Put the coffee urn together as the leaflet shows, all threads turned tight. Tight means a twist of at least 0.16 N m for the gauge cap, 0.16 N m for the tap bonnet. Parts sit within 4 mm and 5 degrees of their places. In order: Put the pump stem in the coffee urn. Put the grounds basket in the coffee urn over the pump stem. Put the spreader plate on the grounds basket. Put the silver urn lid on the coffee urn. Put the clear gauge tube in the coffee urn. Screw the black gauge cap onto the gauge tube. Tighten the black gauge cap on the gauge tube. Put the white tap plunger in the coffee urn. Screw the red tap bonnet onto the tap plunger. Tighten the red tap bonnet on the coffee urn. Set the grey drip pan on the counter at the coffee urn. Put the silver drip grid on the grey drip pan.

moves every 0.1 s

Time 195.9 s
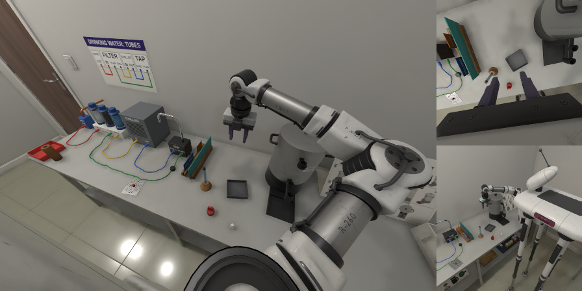C542 R519594365503600507594500466045e578551297

R448529494497500502500
R450532495
R452534495498500501500
R453535495497500501500
R455534495497500502500
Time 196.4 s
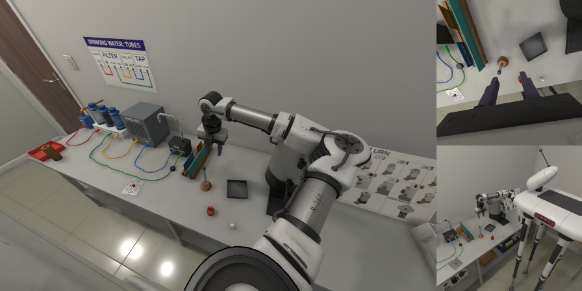C542 R491612362501600502594499465045e567556311

R461528496
R471521497499500501500
R484511498
hold
hold
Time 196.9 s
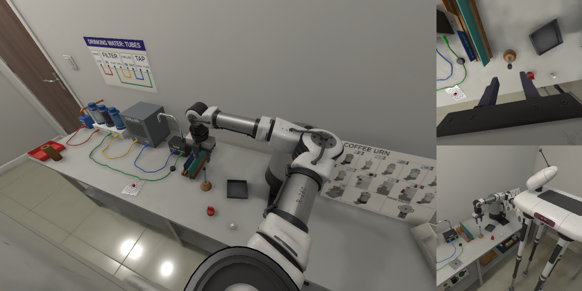C542 R481619360500600500594500465045e560560318

hold
hold
R501513501
R502527501
R502535501
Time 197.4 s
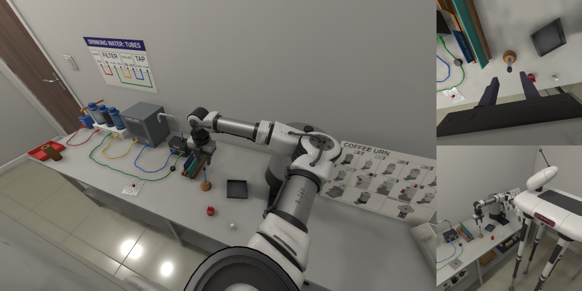C542 R482624361500600500594500465045e561563318

R502533501
R501529501
R501524500500499500500
R500514500
R500505500500500500500
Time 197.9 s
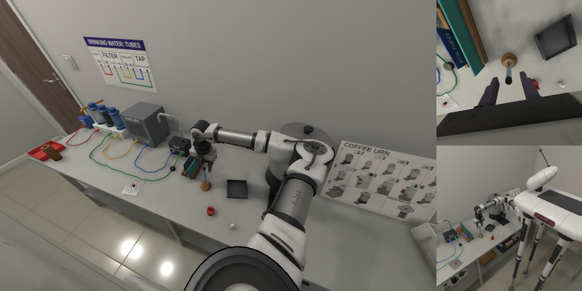C542 R482637361500600500594500466045e561569318

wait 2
R500499500500500500481
R499499500500500500460
R499499499500500500460
R499499500500500500462
hold
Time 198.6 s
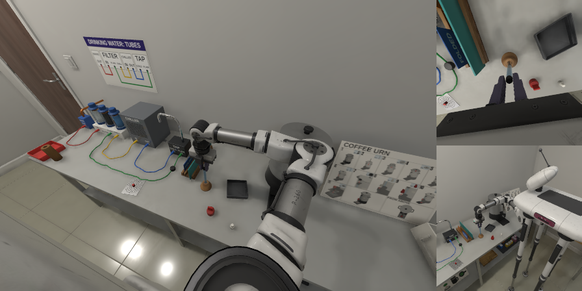C542 R482637361500600500594500466014e561569319

R500500500
hold
R500498500
R500485500e501497499
R500469500
R502454499
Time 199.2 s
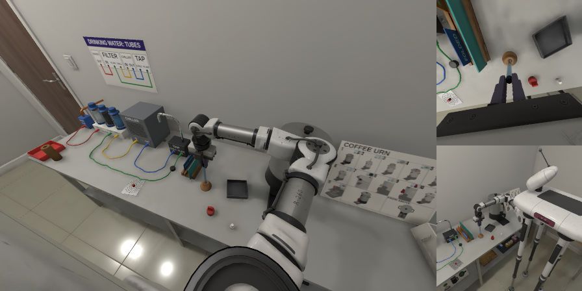C542 R482629361500600500594500466013e561567318

R506448498
R521452495
R537460491
R547465489
R549465488
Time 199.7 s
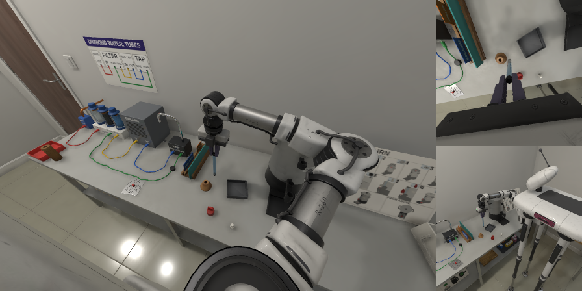C542 R497607357499600500594501466013e569556309

R548466488
R548466488
R548466489
R547465489
R547465489e513477462
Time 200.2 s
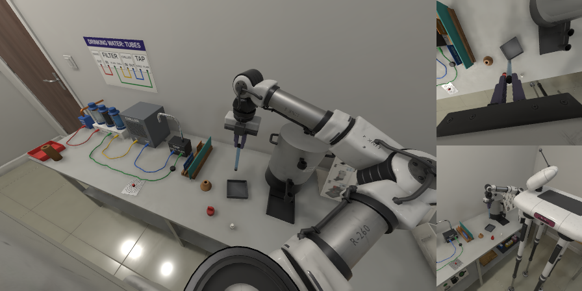C542 R521589352499600500594501466013e581551291

R548465489e510475462
R548465488e509481464
R548466488
R548466489
R547465489
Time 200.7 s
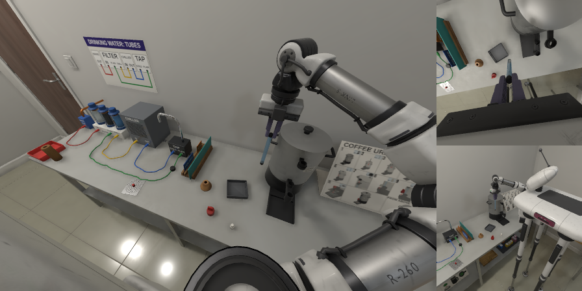C542 R545572346499600500594501466013e587543274

R547465488e500483475
R548466488e496476473
R548465489e495479478
R547468490
R545479494
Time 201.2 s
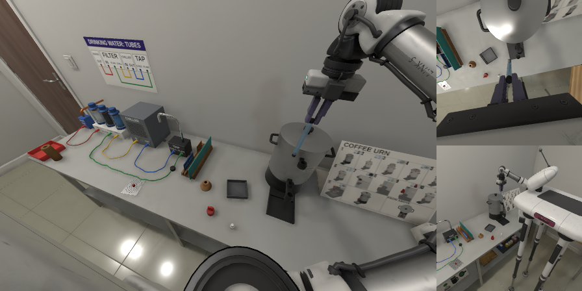C542 R569554341499600500594501466013e586535263

R541493498
R528509501
R513518501
R503515501500500499500
R501506500
